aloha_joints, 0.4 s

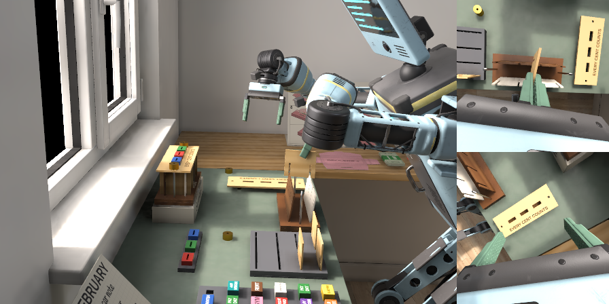R joints 100 54 -42 98 -87 104 -31, 537 -309 223, 12 34 -93, 95 -32 0, 110. L joints 127 14 -82 121 -104 99 97, 416 -10 193, 39 -6 -92, -15 -99 0, 3. Torso joints 346. Base. Camera 572 1526 634, 4 -96 -28, -100 -5 2
[2.208, 0.236, -1.429, 2.117, -1.816, 1.726, 1.695, 0.02, 1.746, 0.943, -0.731, 1.703, -1.523, 1.808, -0.539, 1.00, 0.346, 0.000, 0.000, 0.000]

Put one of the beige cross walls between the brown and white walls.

[2.264, 0.123, -1.527, 2.038, -1.803, 1.690, 1.891, 0.00, 1.746, 0.943, -0.730, 1.703, -1.523, 1.808, -0.539, 1.00, 0.346, 0.000, 0.000, 0.000]
